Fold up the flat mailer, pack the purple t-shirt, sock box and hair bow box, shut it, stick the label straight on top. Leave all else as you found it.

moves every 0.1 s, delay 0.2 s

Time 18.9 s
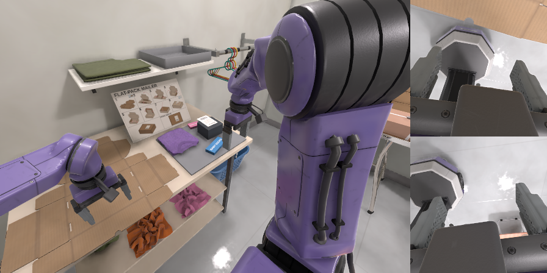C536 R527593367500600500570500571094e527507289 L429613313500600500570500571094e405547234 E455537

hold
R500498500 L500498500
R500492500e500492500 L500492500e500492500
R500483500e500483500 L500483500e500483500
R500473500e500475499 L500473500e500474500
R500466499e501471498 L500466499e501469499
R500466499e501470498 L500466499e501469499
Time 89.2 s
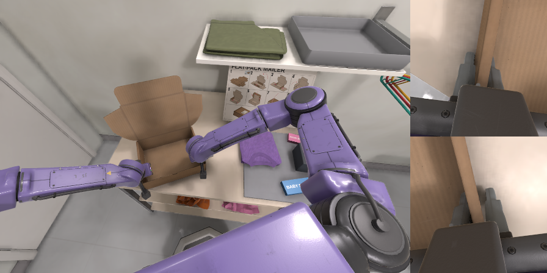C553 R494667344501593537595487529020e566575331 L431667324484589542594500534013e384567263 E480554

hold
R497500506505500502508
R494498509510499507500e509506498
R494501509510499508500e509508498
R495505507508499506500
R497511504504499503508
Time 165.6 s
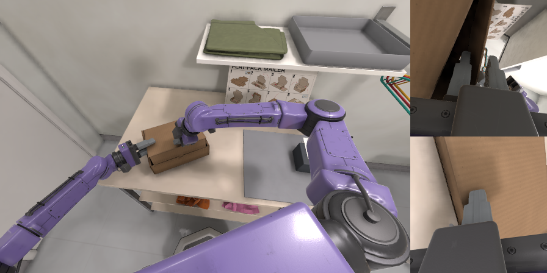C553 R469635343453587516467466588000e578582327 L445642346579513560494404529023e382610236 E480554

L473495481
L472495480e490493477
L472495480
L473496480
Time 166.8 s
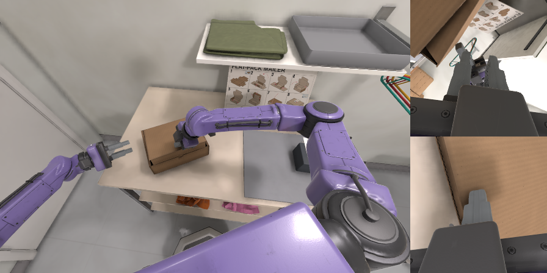C553 R469640342453587516467466588000e578583327 L423632337584516552478423559022e374598228 E480554

R501520497 L481469515459505477500
R501517497 L486477512469504483500
R501513498 L492486507
R501509498
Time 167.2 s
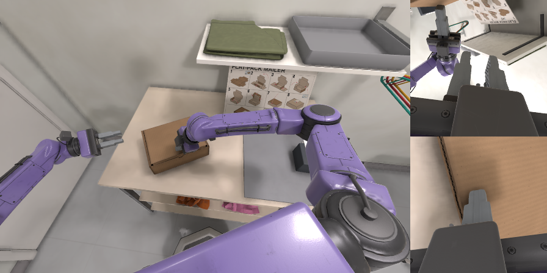C553 R470646342453587517467466588000e578586327 L417623342591513540467462587022e375594238 E480554

R501507498
hold
hold
R500502499
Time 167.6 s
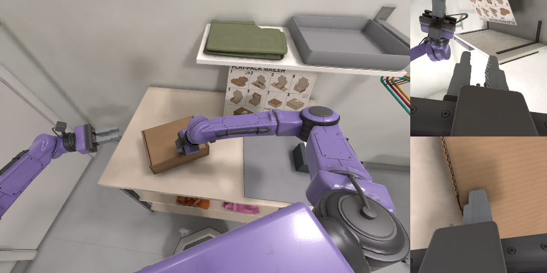C553 R470649341453587517467466588000e578587326 L416621343592512537467474591022e376593242 E480554

hold
hold
R499495501500500500538e499501500
R500488502499501499500e499497501
R509481500498503497500e506492500
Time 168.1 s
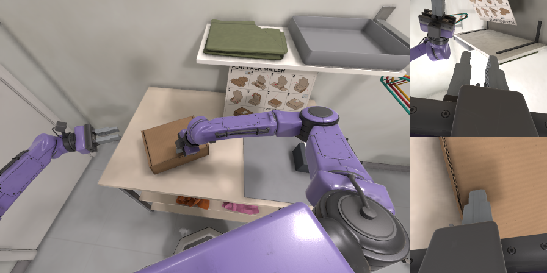C553 R470649341453587517467466588000e578587326 L416621343592512537467474591022e376593242 E480554

R522479498496506495500
R541480504494511492500
R559487509490515489500
R571495515488519486500e535484486
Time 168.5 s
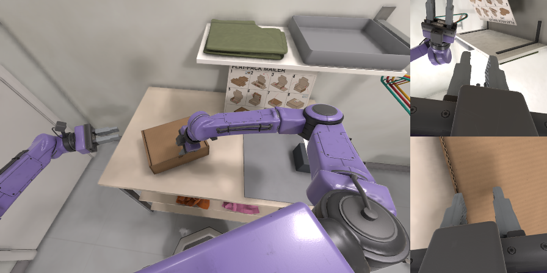C553 R473644341457589516469468590038e579585326 L416620343592512537467474591022e376593242 E480554

R576499520487520485500
R577502522487521484500
R577504523487520484500
R577506522487519484500e526491484
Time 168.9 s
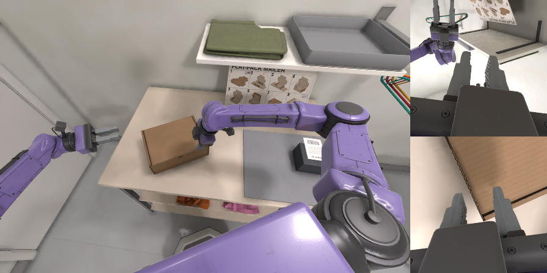C553 R493642346472595513483482597038e589580323 L416620343592512537467474591022e376593242 E480554

R578509520488517484500e522494485
R578513519488515485500e522497484
R577517517489512485500e518499486
R577520515489510485500
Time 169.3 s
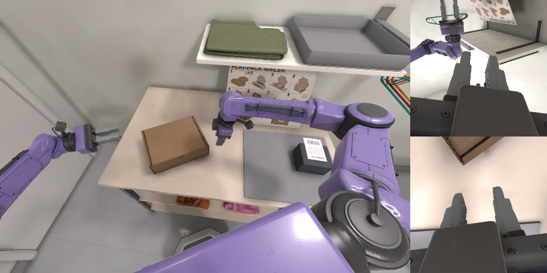C553 R516644353489599504501496600038e597576318 L416620343592512537467474591022e376593242 E480554

R576520514489507486500
R576519513486505488500
R575516512483504490500
R576511511478502493500e501504499
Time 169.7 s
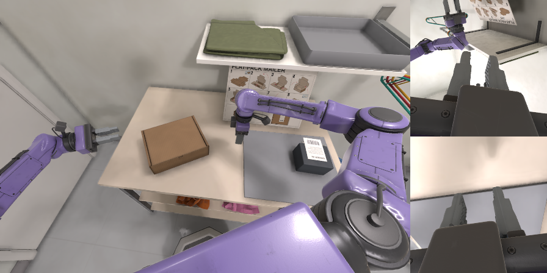C553 R539650358504600493512507599038e603576314 L416620343592512537467474591022e376593242 E480554

R575507510474501497500e496505503
R575503509471500500500e490507508
R573499508471499502500e484507513
R572496506473499503500e481507514
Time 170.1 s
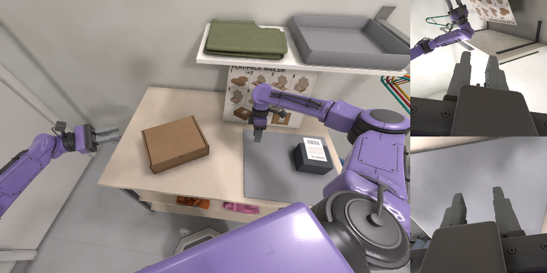C553 R562653362510595470515528595038e604576313 L416620343592512537467474591022e376593242 E480554

R569493503478500503500e483509514
R566490500484501504500
R564487497489502504500
R561487495493502504500
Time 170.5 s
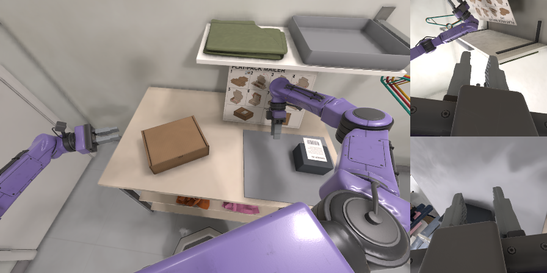C553 R584652364508583445514554583038e599579316 L416620343592512537467474591022e376593242 E480554

R559488493496502503500
R555491491
R553494490499501501500
R551497489
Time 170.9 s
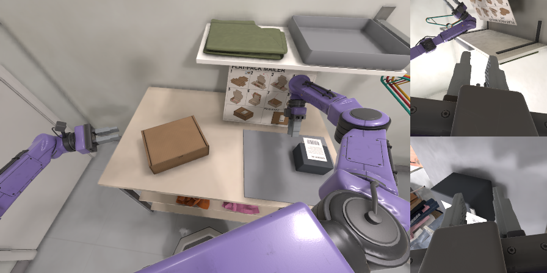C553 R602648363503579438513561578038e598580317 L416620343592512537467474591022e376593242 E480554

R548499489
R536500491
hold
hold
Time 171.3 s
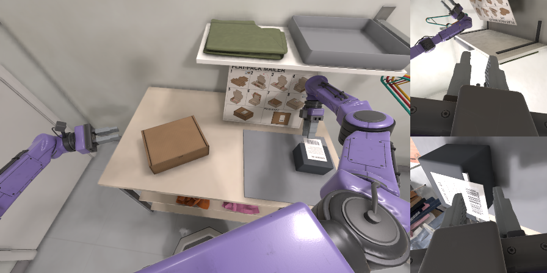C553 R618647359501578438513562578038e601580315 L416620343592512537467474591022e376593242 E480554

hold
hold
hold
R500505498
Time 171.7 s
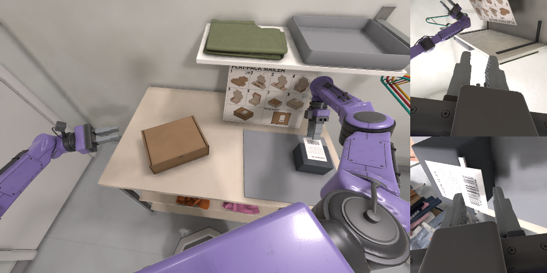C553 R621647359502578438513562578038e601580315 L416620343592512537467474591022e376593242 E480554

R500510496
R499511492500499500500
R498508489
R498502488
R498497489
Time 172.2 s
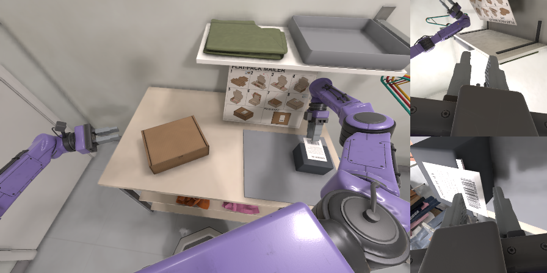C553 R622650358502578438513562578038e602581314 L416620343592512537467474591022e376593242 E480554

R499494493
R499492496
R500493499
hold
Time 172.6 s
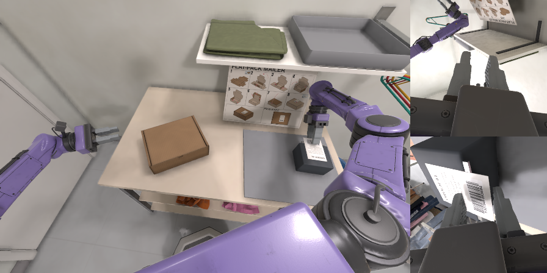C553 R621650355503578438512562578038e606579311 L416620343592512537467474591022e376593242 E480554

hold
hold
hold
R500500500500500500462
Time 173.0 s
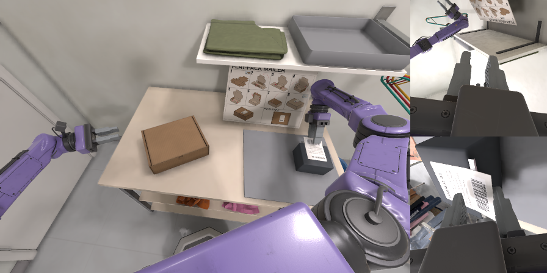C553 R621648354502578438512562578038e607578310 L416620343592512537467474591022e376593242 E480554

hold
hold
hold
hold
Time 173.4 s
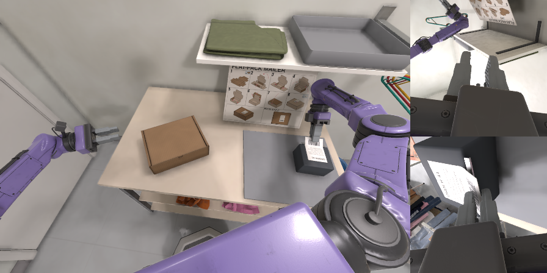C553 R621648354502578438512562578007e607578310 L416620343592512537467474591022e376593242 E480554

hold
R501511503503500500500
R501510501510501498500
R500509501518501497500
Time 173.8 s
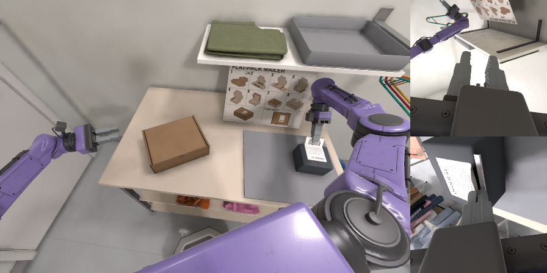C553 R622646355502577436512563576001e607578312 L416620343592511537467474590022e377593243 E480554

R500509500524501496500
R500509500528500496500 L502500502
R500508500528500496500
R500507500528500496500
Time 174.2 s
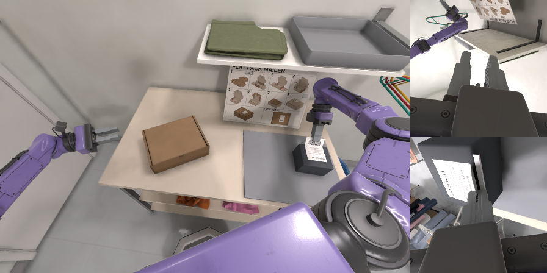C553 R622645354504583444513555583001e613576306 L416620343592511537467474591022e377593243 E480554

R500504499526500497500
R500499498524500497500e521493450
R499491495518500498500
R499480492513500498500
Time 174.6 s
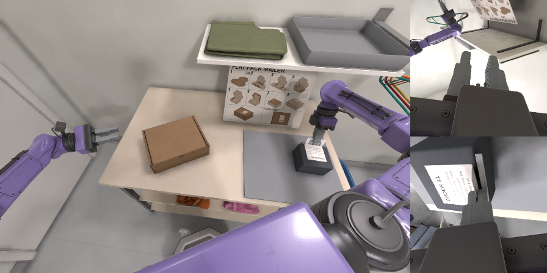C553 R621645353508594467515531594000e623574291 L416620343592511537467474590022e377593244 E480554

R497466486507500499500
R496454479502500500500 L500500500
R493447474498498501500
R493446475496497501500e503491480 Le499500500
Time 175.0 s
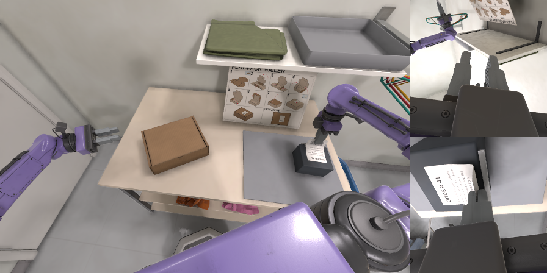C553 R620641349510598482516516597000e626573276 L416621343592512537467474591022e376593242 E480554

R494460482
R497476489
hold
hold
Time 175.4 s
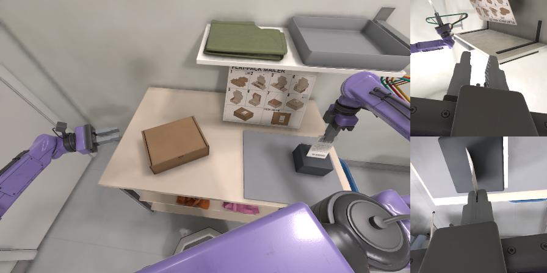C553 R618626342509598481514518597000e627570270 L416621343592512537467474591022e376593242 E480554

hold
R500500500
R496499500500498500500
R480493500498488501500
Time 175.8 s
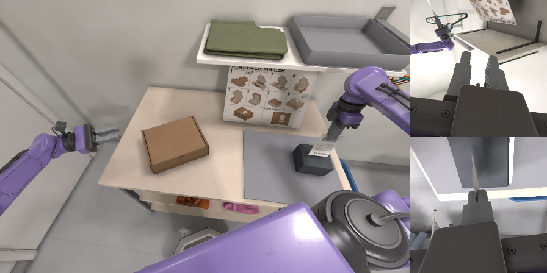C553 R618623341509598480513519597000e628569269 L416620343592512537467474591022e376592242 E480554

R461488500496475503500
R445487502495464504500
R435490504495457504500
R431493506496454504500
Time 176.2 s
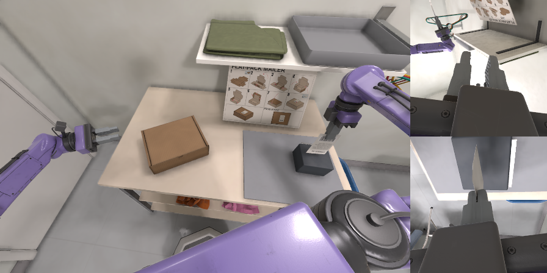C553 R614621341510597480504520598000e627569270 L416620343592512537467474591022e376592242 E480554

R430495506496453505500
R430496507497452505500
R430497507498452505500
R430497507499452504500
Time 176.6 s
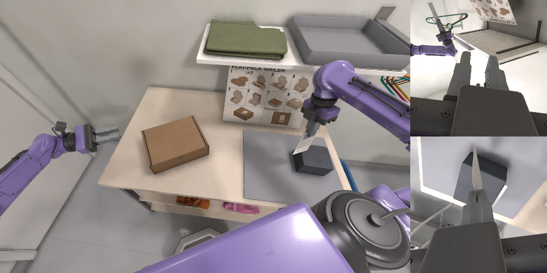C553 R594618342516597481459524588000e625570279 L416620343592512537467474591022e376592242 E480554

R430497507499453504500
R430498507499453503500
R430498507499453503500
R430499507500452502500
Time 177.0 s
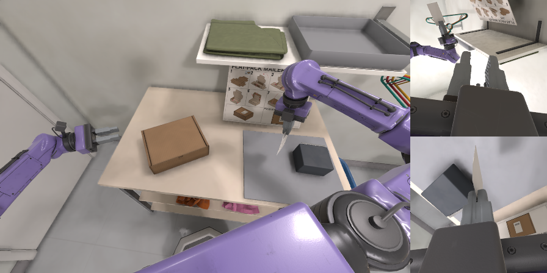C553 R572617344520597488421523557000e621571291 L416620343592512537467474591022e376592242 E480554

R430499507500452502500e465506545 Le500499500
R430499507500452501500e461508544
R430499507500453501500e457512542
R430500507500453501500 Le501503499
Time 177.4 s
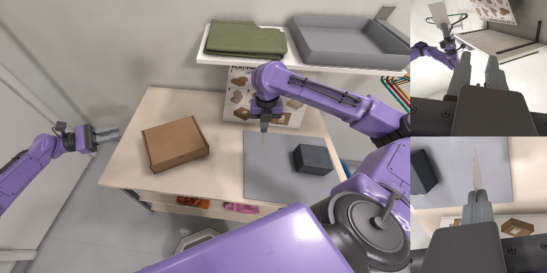C553 R551617346522598498403522511000e611571305 L416620343592512537467474591022e376592242 E480554

R431500507501453500500
R431500507502452499500
R431500507504452498500
R432501508507453497500
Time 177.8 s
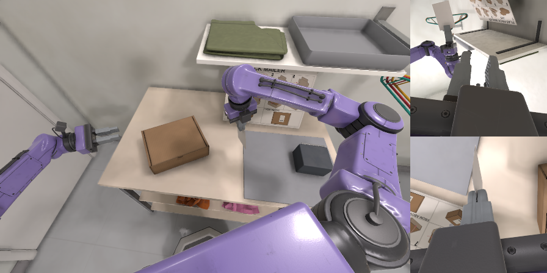C553 R530617348520598508410522463000e598575318 L416621343592512537467474591022e376593242 E480554

R433501508509454497500
R435502508513455496500
R437502507516455497500e459526509
R440504507520457498500e464533503
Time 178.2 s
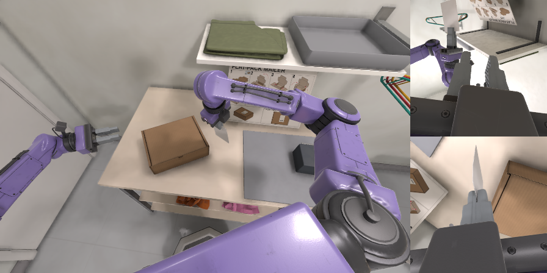C553 R509617350516596522439527425000e582580326 L416621343592512537467474591022e376593242 E480554

R442506507523458499500
R445509506527461501500
R448513505530463503500
R452517505533465505500
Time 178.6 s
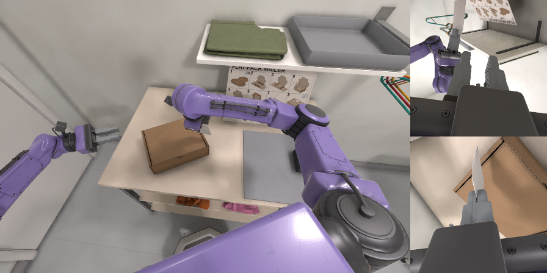C553 R490618352504590544479543412000e570589328 L416621343592512537467474591022e376593242 E480554

R455519503534466507500
R457520502535467508500e517507494
R460519500534468508500e516491500
R471515499526476506500e512486503
